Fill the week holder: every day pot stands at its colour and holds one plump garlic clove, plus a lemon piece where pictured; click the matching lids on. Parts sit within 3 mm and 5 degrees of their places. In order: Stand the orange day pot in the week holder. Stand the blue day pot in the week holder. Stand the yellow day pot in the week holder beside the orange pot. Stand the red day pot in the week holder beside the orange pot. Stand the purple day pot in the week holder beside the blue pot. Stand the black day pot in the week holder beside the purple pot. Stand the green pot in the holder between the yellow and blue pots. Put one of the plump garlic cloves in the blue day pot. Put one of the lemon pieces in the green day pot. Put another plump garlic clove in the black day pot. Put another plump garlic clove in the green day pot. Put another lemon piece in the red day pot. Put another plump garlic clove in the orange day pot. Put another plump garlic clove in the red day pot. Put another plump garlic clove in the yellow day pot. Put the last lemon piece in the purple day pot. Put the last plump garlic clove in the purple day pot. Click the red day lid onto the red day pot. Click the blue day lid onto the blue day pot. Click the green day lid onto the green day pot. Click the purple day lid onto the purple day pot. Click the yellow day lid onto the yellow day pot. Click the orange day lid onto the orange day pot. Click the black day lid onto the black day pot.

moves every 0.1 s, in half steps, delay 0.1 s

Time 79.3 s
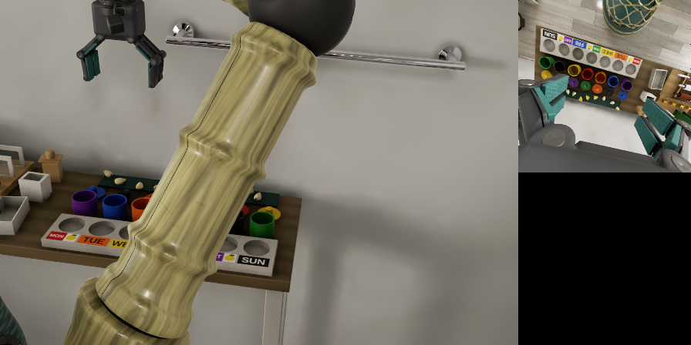C529 R443594502500600500401500515112e514534406

hold
R500508500500494500500
R499518502500484500500
R501530503500476500500
R502538505500468500494
R503544506500464500500
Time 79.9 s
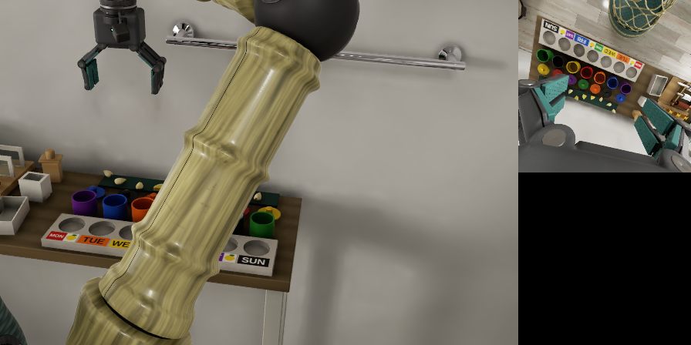C529 R443599503500600500400500502109e516536408

R502548505500464500492e527532525
R502552505500464500500
R503554506500462500492
R503554506500464500500
R504556509500464500491e523534525
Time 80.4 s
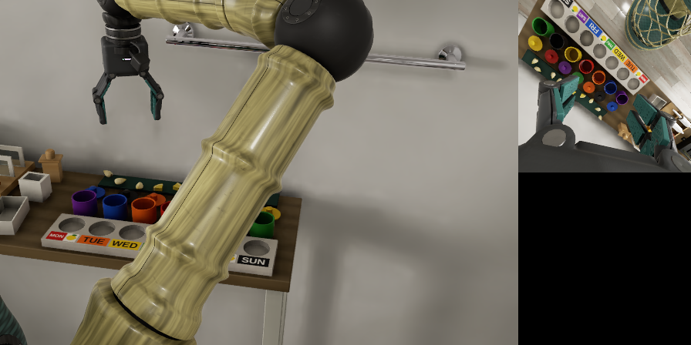C529 R444613504500600500406500466090e522544414

R504558509500464500500e524538528
R504560509500464500492
R503558508502464501500
R503558508502464501493
R503556508500464500500e517538524
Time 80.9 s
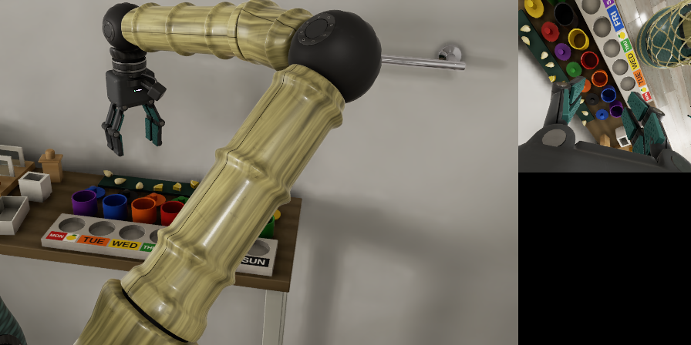C529 R445630507500600500423500436069e527553421

R505558507500462500500
R505558507500464500500
R503554506500464500500
R501554507500464500500e513536523
R503554508500464500500e515538523
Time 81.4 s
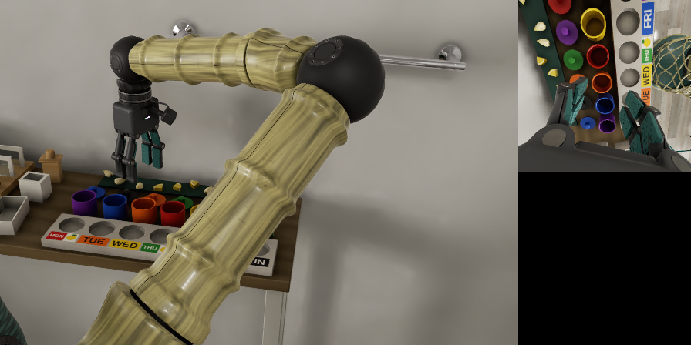C529 R446645509500600500450500413065e531562427

R503550506500464500500e512534520
R503546504502464501500e510530516
R501542503502468501500e509528514
R501536503500474500500e507524513
R501526503500484500500e504518509
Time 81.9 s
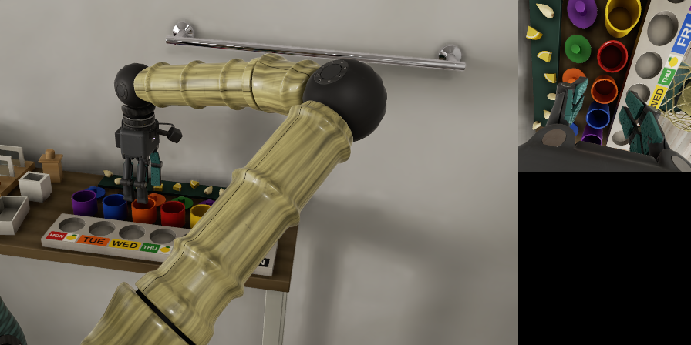C529 R447659510500600500481500402065e534572433

R500514500
R500506500500498500500
hold
hold
hold
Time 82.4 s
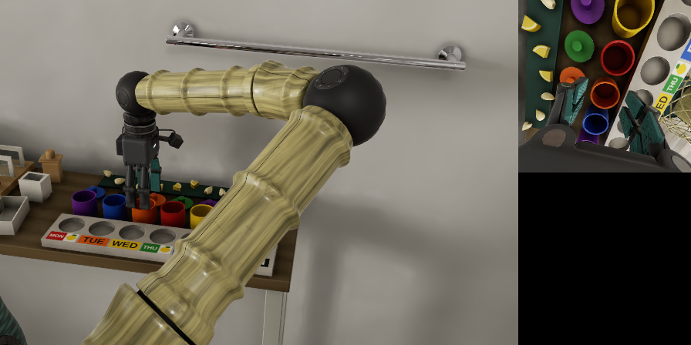C529 R447662510500600500486500401065e535574434

R499500497
R496510498
R496522498
R498528499
R498526499
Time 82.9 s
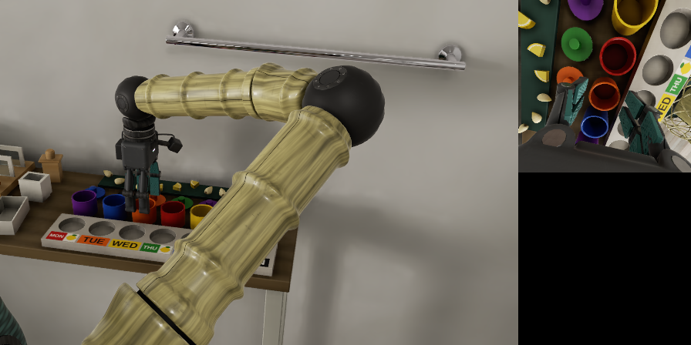C529 R446665510500600499486499401065e535575435

R498518499
R497510501
R500504500
hold
R500498500500500500483
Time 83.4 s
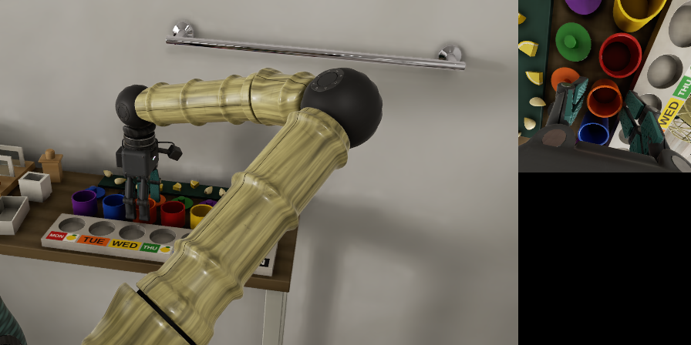C529 R446669510500600500486500401065e534576436

Re504504502
hold
hold
hold
hold
R498484499
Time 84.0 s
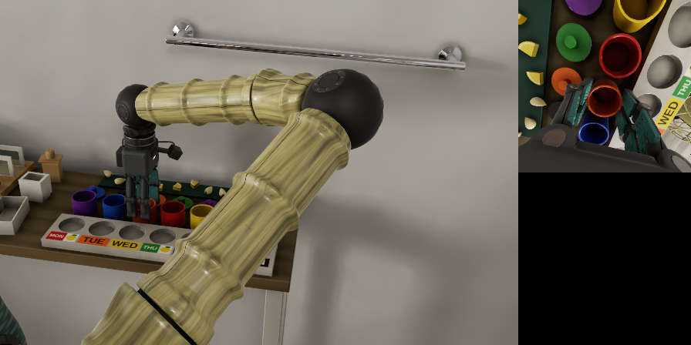C529 R446669510500600500486500401050e535576436

R498468499
R498456499
R496454498e500484487
R487458486e498486490
R473466475e493482492
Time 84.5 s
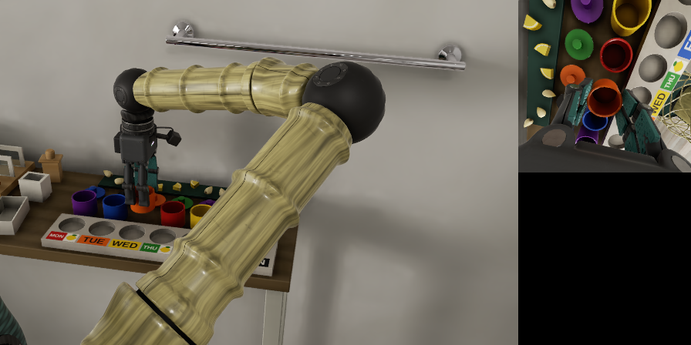C529 R446659510500600500486500401050e534573434

R459478463e486478497
R449492455e481480501
R445506453e478484507
R446514452500500500500e477488509
R454518458e479490510
